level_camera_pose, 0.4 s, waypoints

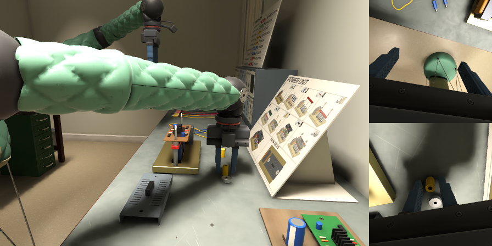R 118 286 634, 0 100 0, 100 0 -9, 30. L -128 2 1031, 0 100 0, -4 0 -100, 110. Camera 1107, 0 24 97, 100 -1 0
R529572409500600500600500491030 L468501508500600500496500400110

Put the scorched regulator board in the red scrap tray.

R529562408
